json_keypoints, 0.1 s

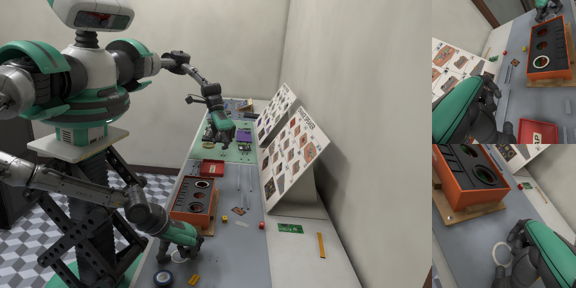R 457 -226 799, 0 0 -100, 71 70 0, 29, tips 16 16 107, 16 78 107, 6 44 74, -10 40 66, -21 39 60. L 406 214 930, 0 0 -100, -76 64 0, 30, tips 16 -16 107, 16 -78 108, 7 -43 74, -10 -40 66, -22 -39 60. Base. Camera 704 -752 1347, -28 88 -37, 94 33 5
{"right": {"points": [456.2, -225.9, 919.4, 439.0, -242.9, 799.3, 474.1, -208.3, 799.5], "thumb": [15.6, 16.2, 106.8], "index": [16.0, 77.6, 107.4], "middle": [6.0, 43.6, 74.5], "ring": [-9.8, 40.2, 66.3], "little": [-21.0, 38.9, 60.0]}, "left": {"points": [405.6, 213.5, 1050.1, 386.7, 229.7, 930.1, 424.8, 197.6, 930.1], "thumb": [16.0, -15.8, 107.0], "index": [16.3, -78.0, 107.8], "middle": [6.5, -43.5, 74.1], "ring": [-10.1, -39.9, 65.9], "little": [-21.6, -38.7, 59.9]}, "base": [0.0, 0.0, 0.000]}

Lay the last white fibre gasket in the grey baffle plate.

{"right": {"points": [456.0, -226.2, 917.8, 441.3, -240.6, 797.7, 471.4, -210.9, 797.9], "thumb": [16.6, 21.2, 106.7], "index": [17.0, 72.7, 107.4], "middle": [6.0, 43.9, 74.8], "ring": [-9.8, 39.9, 66.5], "little": [-20.8, 38.9, 60.1]}, "left": {"points": [406.2, 213.2, 1049.9, 387.0, 229.6, 929.9, 425.4, 197.1, 929.9], "thumb": [15.9, -15.7, 106.9], "index": [15.7, -77.5, 107.5], "middle": [6.5, -43.8, 73.5], "ring": [-10.1, -39.7, 65.9], "little": [-21.2, -38.6, 59.4]}, "base": [0.0, 0.1, 0.000]}
